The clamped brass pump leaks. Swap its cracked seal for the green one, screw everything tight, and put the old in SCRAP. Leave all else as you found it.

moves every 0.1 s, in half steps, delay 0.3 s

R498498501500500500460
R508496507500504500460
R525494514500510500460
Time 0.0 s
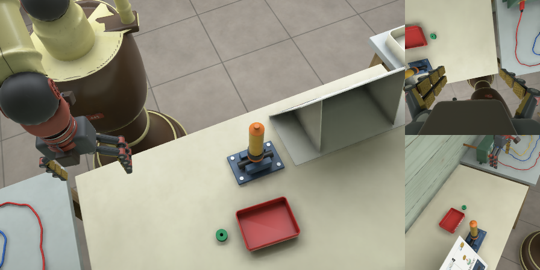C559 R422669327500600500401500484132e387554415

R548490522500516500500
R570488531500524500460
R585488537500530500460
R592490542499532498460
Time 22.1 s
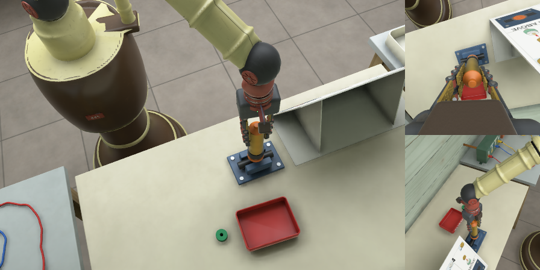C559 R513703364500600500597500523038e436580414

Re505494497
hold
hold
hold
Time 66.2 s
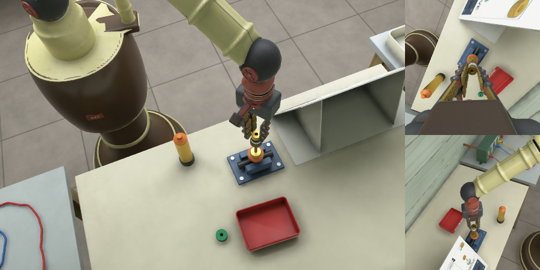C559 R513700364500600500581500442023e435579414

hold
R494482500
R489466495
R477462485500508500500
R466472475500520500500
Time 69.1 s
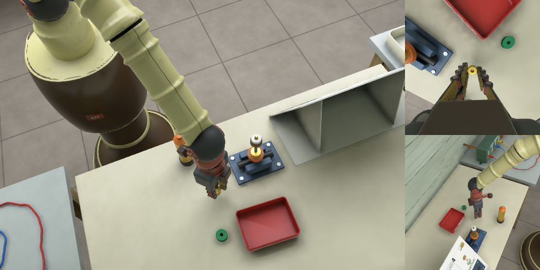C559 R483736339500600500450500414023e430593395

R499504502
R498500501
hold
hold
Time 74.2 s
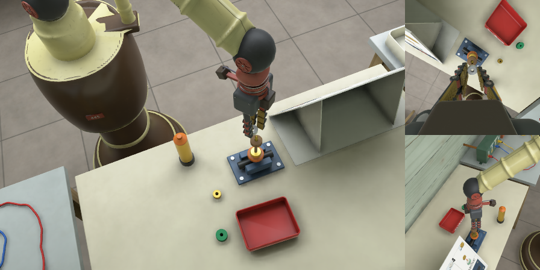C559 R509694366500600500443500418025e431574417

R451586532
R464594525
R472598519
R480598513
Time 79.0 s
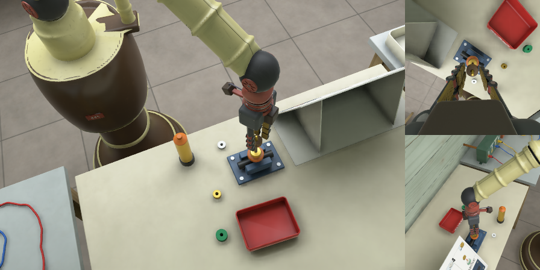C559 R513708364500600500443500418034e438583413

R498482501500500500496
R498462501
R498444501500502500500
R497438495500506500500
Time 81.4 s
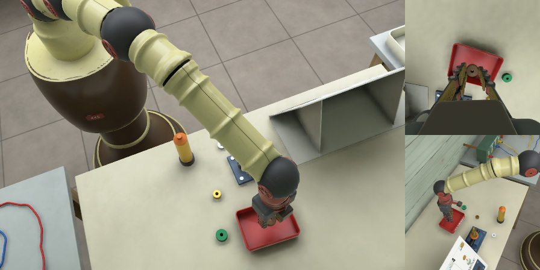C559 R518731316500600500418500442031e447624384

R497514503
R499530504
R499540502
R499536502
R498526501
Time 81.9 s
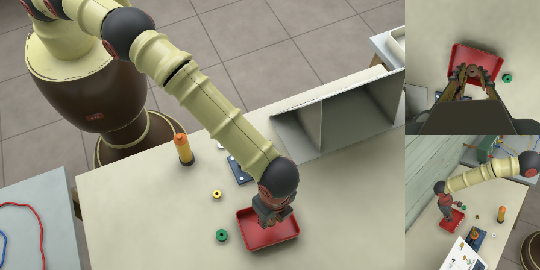C559 R518732316500600500418500442031e447624384

R497516503
hold
R498500501
hold
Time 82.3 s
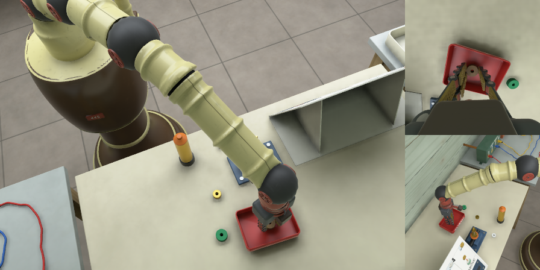C559 R518740316500600500418500442031e448630383

hold
R498498501
hold
hold
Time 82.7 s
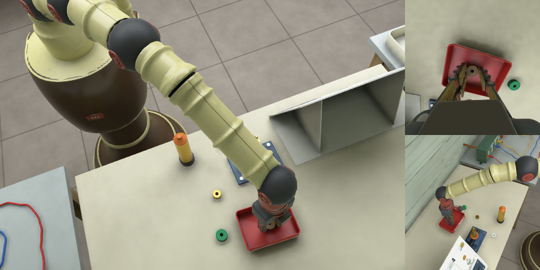C559 R518741316500600500418500442031e448631383

R497500503500500500515
R497500503500500500513
hold
hold
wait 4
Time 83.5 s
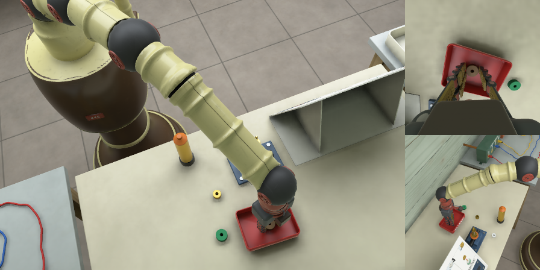C559 R518742316500600500418500442034e448631383

hold
R498496501
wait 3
R498482501500496500504
R498466501500490500500
R496450501500480500500
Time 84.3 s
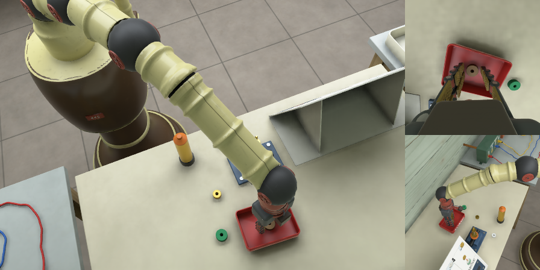C559 R518741316500600500418500442044e448631383

R487450502500470500500
R473454498500466500500
R458466494500466500500
R448476491500466500500
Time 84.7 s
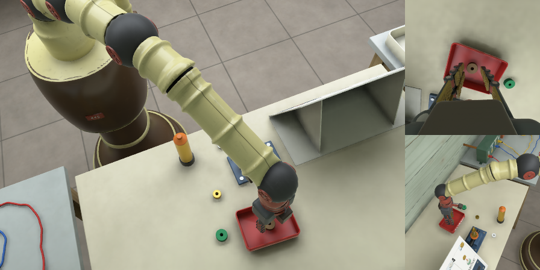C559 R518735316500600500424500436044e447627383

R446484492500466500500
R446490492499466502500
R445496490499466502500
R444500492502466501500
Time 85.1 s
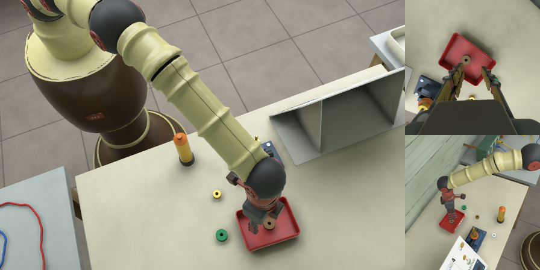C559 R510728314501600500443500418048e442616383

R444504492502466501500
R446508492499466502500
R450514492499468502500
R458524494500476500500
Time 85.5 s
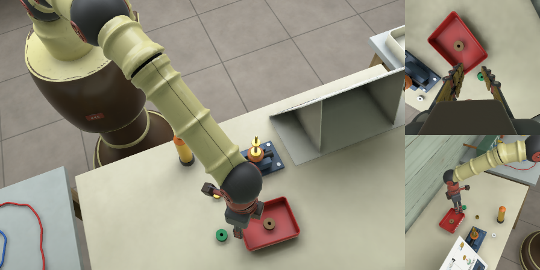C559 R499727312500600500466500406048e436610382

R470530495500486500500
R484526499500494500500
R494518500
R498508501
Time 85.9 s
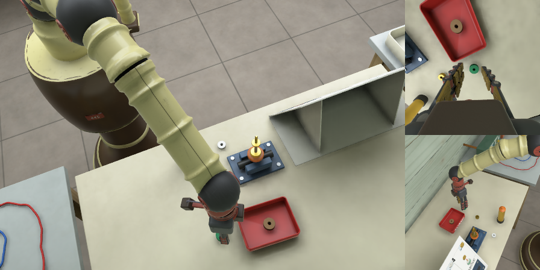C559 R489731310500600500489500401048e431608381

hold
hold
hold
hold
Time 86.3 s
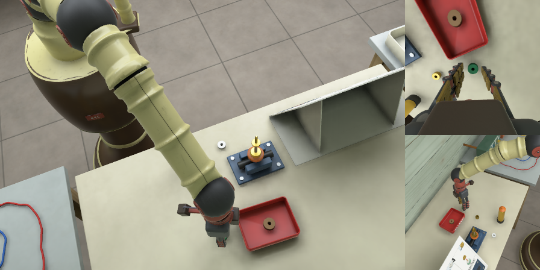C559 R487736310500600500492500400048e431610379

R493512502
R489524503
R489528503
R496518501498498499480
R498510501
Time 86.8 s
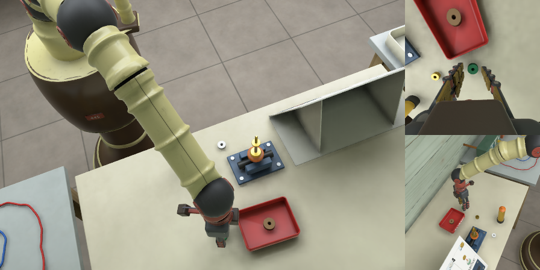C559 R486737309500600500491500400048e431610379

R499504502500500500500
hold
R498500501
hold
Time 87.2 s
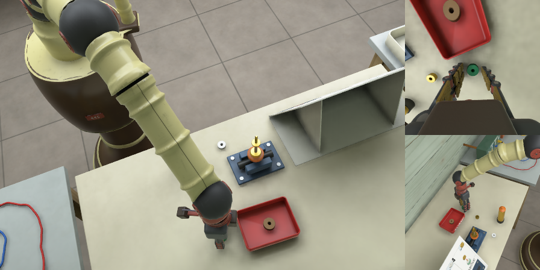C559 R485742310500600500492500400048e431613379

hold
hold
hold
R499480502500500500496
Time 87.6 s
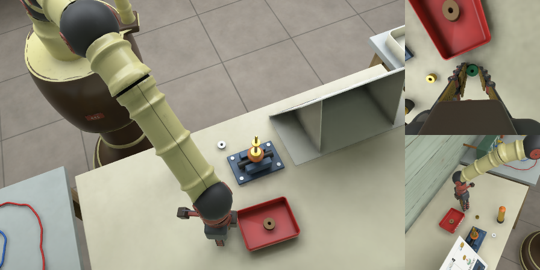C559 R485742310500600500492500400031e431613378

R499458504
R500430506
R501412511
R506402521
R512402529
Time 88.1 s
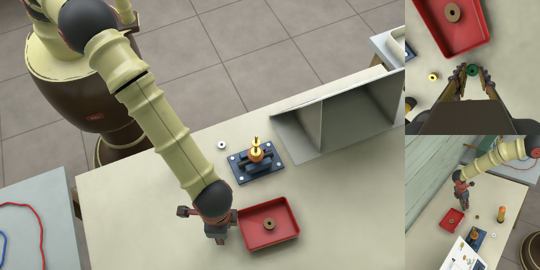C559 R485738310500600500492500400031e431610379

R519406541
R524412553
R529422565
R534432570
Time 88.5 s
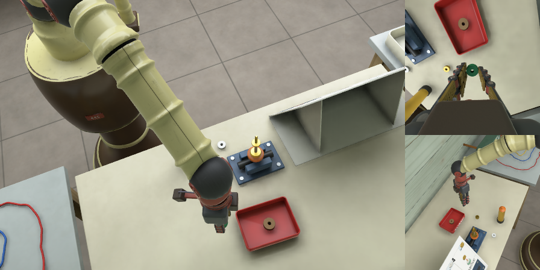C559 R487718314500600499492499400031e428597385

R538444578
R540454585
R541464587
R543474590
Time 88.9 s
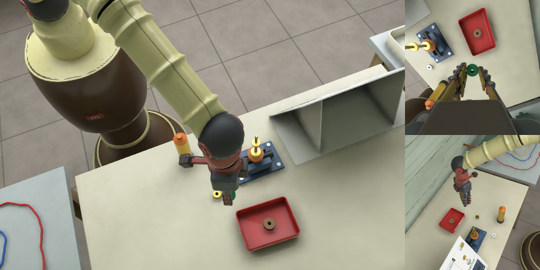C559 R493703325500600499492499400031e428586396

R544486590
R543496588
R536508575
R528518560
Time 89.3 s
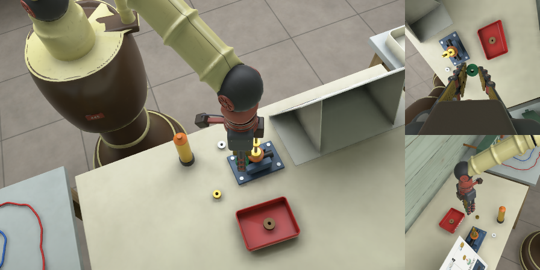C559 R502694343500600499492499400031e430579407

R517522536
R507520519
R500512506
hold
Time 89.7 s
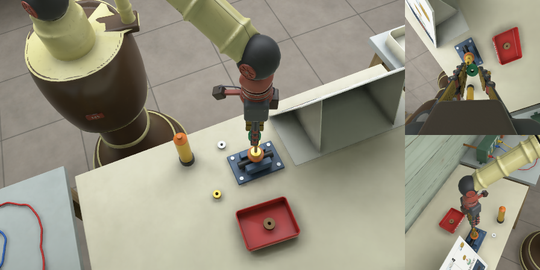C559 R512695362499600500492499400031e434578414

hold
hold
R496504501
R496510501
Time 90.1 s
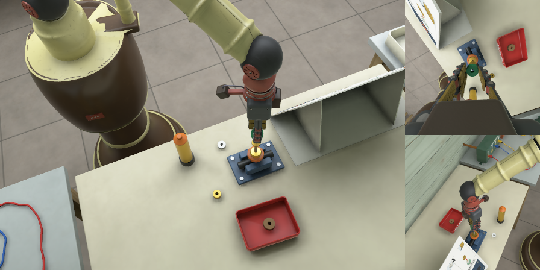C559 R513698364500600500492500400031e435579415

R496514501
R498514501
R498518501
R498520501
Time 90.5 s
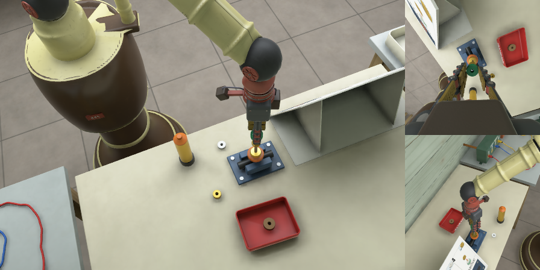C559 R513700364500600500492500400031e435579414

R498522501
R498522501
R498518501
R499512502
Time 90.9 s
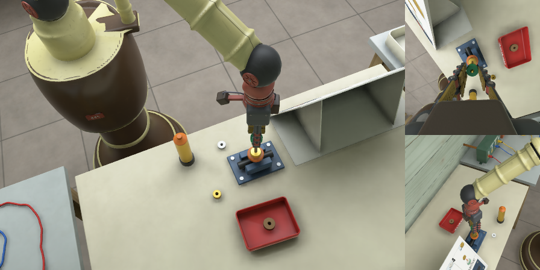C559 R513704364500600500492500400031e437581414

R499506502
hold
hold
R498498501
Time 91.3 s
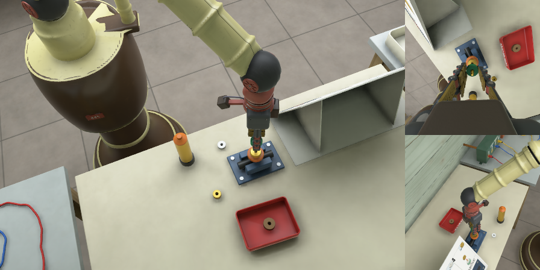C559 R513708364500600500492500400031e438583413

hold
hold
hold
R498498501500500500514
R498498501500500500513
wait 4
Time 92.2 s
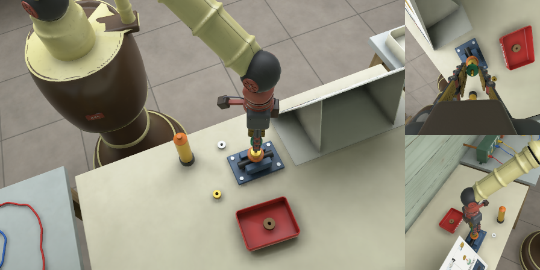C559 R513708364500600500492500400033e438583413

hold
hold
R498482501
R497462503500504500500
R494442505501510498497
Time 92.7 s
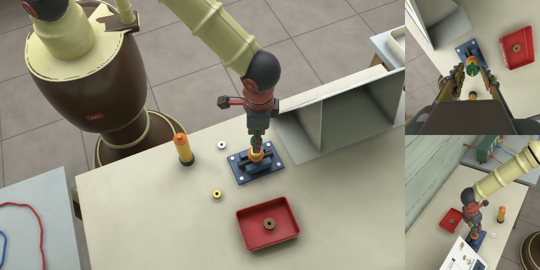C559 R513708364500600500492500400044e438583413

R489436509500514500497
R469450520500518500500
R446472534500520500497
R428506546500522500500
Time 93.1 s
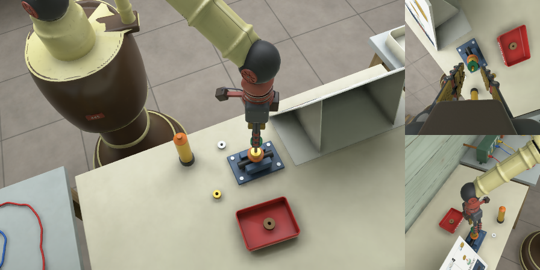C559 R512699364500600500487500401044e435580414

R425534549500524500500
R433564545501524502500
R446578536501524502500
R458592529500526500500
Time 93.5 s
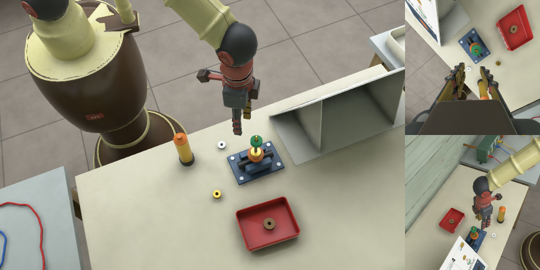C559 R500697372501600500472500404041e427571420

R469594522500526500500
R477590514500522500500
R487580509500518500500
R492566506500512500500
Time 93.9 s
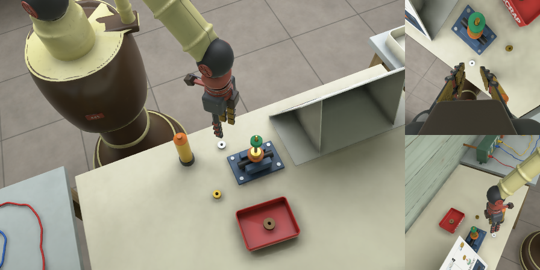C559 R490715379500600500454500411041e425572421

R495552503
R498536501
R498522501
R498510501
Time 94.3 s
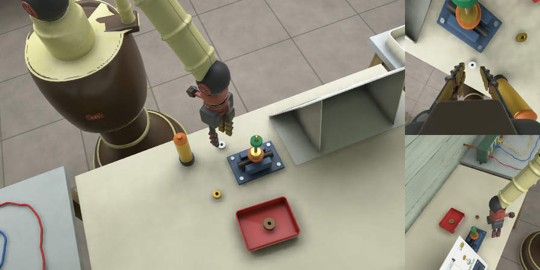C559 R487732380499600500443500418041e431580417

hold
hold
R497510503
R496522505
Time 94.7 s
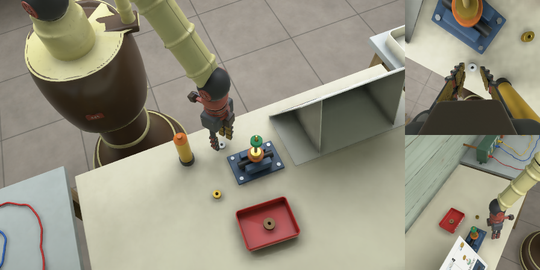C559 R487737380500600500444500417041e433584416

R497522503
R499514502501500498481
R499508502
R498504501
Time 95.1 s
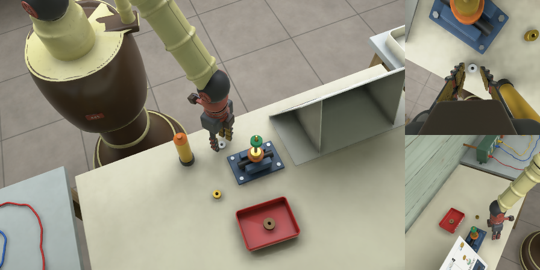C559 R487740381499600500444500417041e434585415

hold
hold
hold
hold
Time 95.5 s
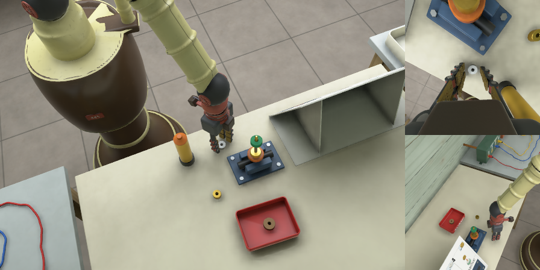C559 R487742381500600500444500417039e435587414

hold
hold
R499482502498500499495
R499462502
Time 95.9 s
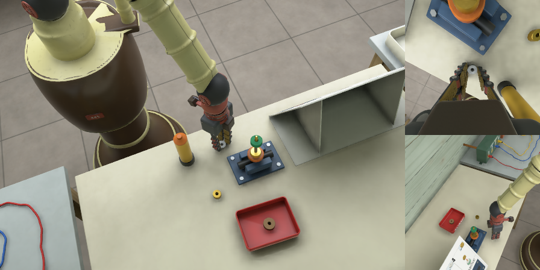C559 R487742381500600500444500417026e435587414

R500434500
R501416498
R506404495
R510400493
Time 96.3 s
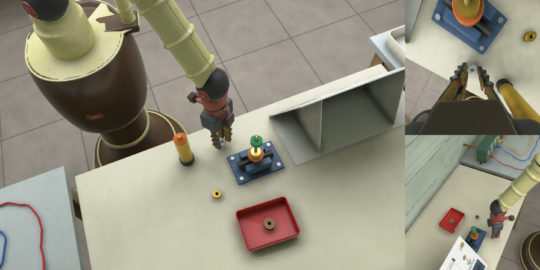C559 R487736381501600499444500417026e434584416

R518400489
R526404483
R536412475
R549418468
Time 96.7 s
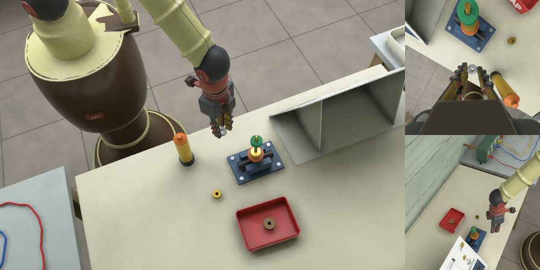C559 R489715379501600499444500417026e426574420

R559434461
R565456456
R562486460500502500500
R551510467
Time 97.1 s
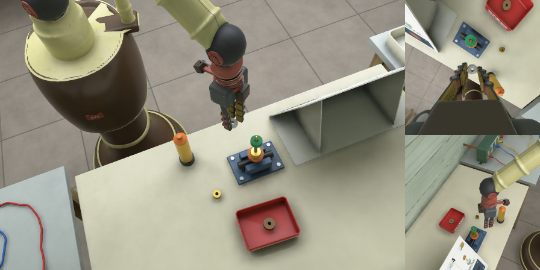C559 R499697373500600500444500417026e424569422

R528522481
R510520493
R500512500
hold
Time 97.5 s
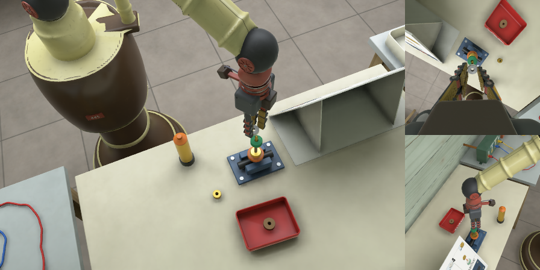C559 R511695365499600500443500418026e433576416

hold
R498498501
hold
R498504501
R498510501
R498512501
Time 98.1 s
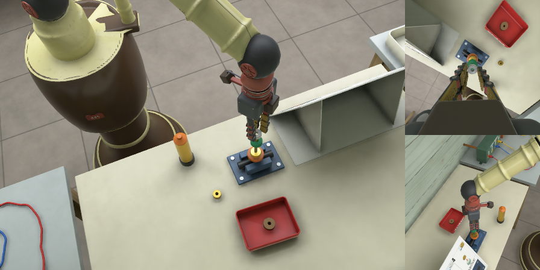C559 R512698364500600500443500418026e434578415

R498512501
R498516501
R498520501
R498518501
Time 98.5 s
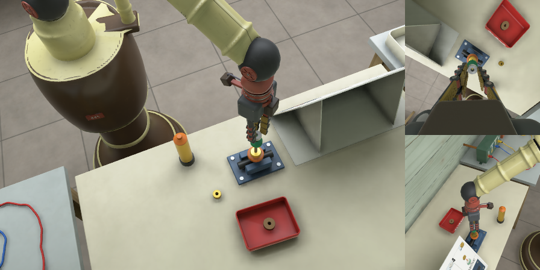C559 R512700364500600500443500418026e435579415

R498512501
hold
R498500501
hold
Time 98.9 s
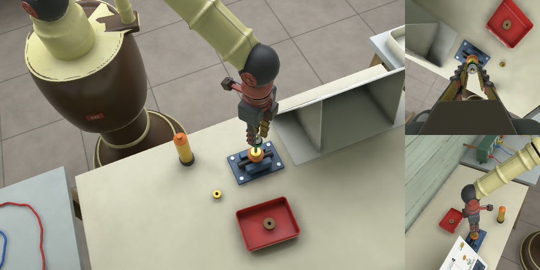C559 R512704364500600500443500418026e436581414

hold
R498500501500500500515
R498500501500500500512
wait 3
R497496503
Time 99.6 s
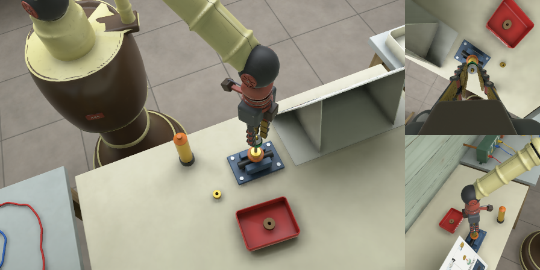C559 R512705364500600500443500418028e436581413

hold
hold
hold
R498480501500500500504
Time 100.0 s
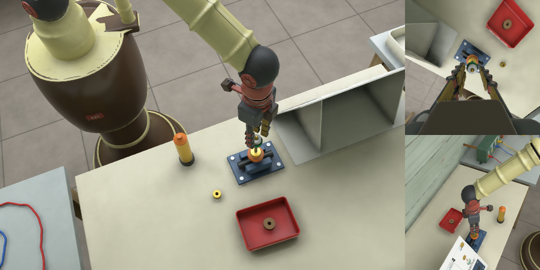C559 R512705364500600500443500418038e436581414

R496460501
R487446494
R474450482
R453464461
R432488447
